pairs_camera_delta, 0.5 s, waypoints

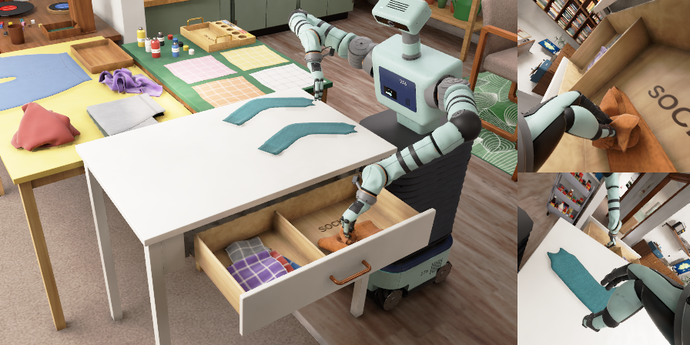R 216 -293 2083, -2 84 55, 7 55 -83, 56, tips 13 5 105, 18 73 105, 3 74 105. L 278 188 1742, -2 84 55, 72 -37 59, 1, tips 12 -30 106, 17 -43 106, 2 -43 106. Base. Camera 1853, 2 -84 -55

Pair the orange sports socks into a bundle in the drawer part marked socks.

R: position x=+0 y=+0 z=+0 rotation rx=-0.1 ry=+0.0 rz=+0.0 grip=+1 thumb thumb_x=+0 thumb_y=+0 thumb_z=+0 index index_x=+0 index_y=+1 index_z=+1 middle middle_x=+0 middle_y=+0 middle_z=+0 | L: position x=+4 y=-1 z=+5 rotation rx=+0.0 ry=+0.0 rz=+0.0 grip=-1 thumb thumb_x=+3 thumb_y=-27 thumb_z=-11 index index_x=-1 index_y=+17 index_z=-8 middle middle_x=+1 middle_y=+9 middle_z=-4 | base forward=+0 left=+0 turn_left=+0.0
